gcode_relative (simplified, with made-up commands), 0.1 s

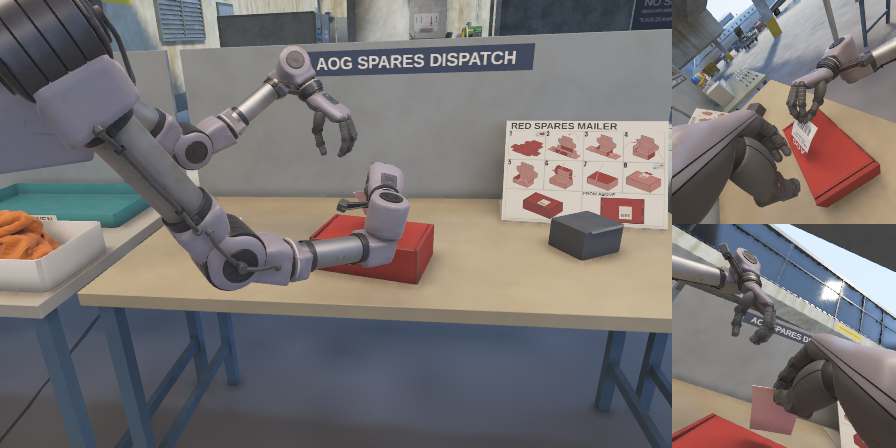R 618 49 190, 31 77 -56, 50 37 79, 0, tips 15 40 123, 21 50 124, 5 54 126, -12 57 121, -29 50 109. L 600 180 262, -1 2 -100, -59 81 2, 31, tips 15 -24 125, 22 -69 125, 5 -70 125, -13 -70 122, -33 -71 109. Base. Camera 25 -809 520, 47 80 -37, 86 -52 -4

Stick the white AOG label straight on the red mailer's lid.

T2 G91 G1 X0.0 Y0.0 Z0.0 A0.0 B0.0 C0.0 S30.9
